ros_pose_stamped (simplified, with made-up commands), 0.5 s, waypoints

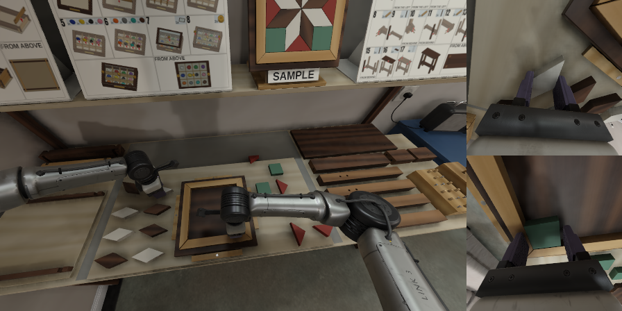R 390 17 53, 0 0 -100, 98 21 0, 62. L 497 332 39, 1 -1 -100, -82 -57 0, 37. Base. Head 5 51. Camera 236 7 617, 63 6 -78, 9 -100 0
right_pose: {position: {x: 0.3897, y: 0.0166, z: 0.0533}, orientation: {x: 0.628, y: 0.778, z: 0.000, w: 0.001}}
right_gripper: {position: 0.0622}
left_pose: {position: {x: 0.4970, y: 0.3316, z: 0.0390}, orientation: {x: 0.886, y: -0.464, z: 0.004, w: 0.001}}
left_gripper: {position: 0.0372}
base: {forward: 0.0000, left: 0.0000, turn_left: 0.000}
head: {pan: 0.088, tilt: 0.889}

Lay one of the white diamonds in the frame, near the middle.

right_pose: {position: {x: 0.3902, y: 0.0021, z: 0.0714}, orientation: {x: 0.628, y: 0.778, z: 0.000, w: 0.001}}
right_gripper: {position: 0.0562}
left_pose: {position: {x: 0.4963, y: 0.3280, z: 0.0680}, orientation: {x: 0.883, y: -0.470, z: 0.004, w: 0.001}}
left_gripper: {position: 0.0282}
base: {forward: -0.0001, left: -0.0001, turn_left: 0.000}
